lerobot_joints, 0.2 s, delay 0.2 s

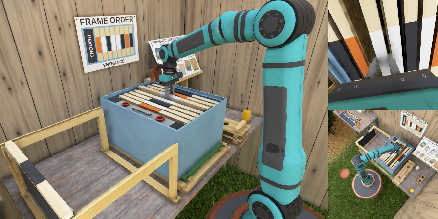R joints 22 6 106 0 68 -14, 651 -240 292, 0 0 -100, 14 99 0, 27. Base. Camera 95 644 716, 50 -75 -44, -83 -55 -1
{"j1.pos": 22.2, "j2.pos": 5.9, "j3.pos": 105.5, "j4.pos": 0.2, "j5.pos": 68.2, "j6.pos": -14.2, "grip.pos": 24, "forward.pos": 0.0, "left.pos": 0.0, "turn_left.pos": 0.0}

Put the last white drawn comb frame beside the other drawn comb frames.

{"j1.pos": 21.8, "j2.pos": 6.3, "j3.pos": 106.6, "j4.pos": 0.2, "j5.pos": 67.0, "j6.pos": -13.8, "grip.pos": 14, "forward.pos": 0.0, "left.pos": 0.1, "turn_left.pos": 0.0}
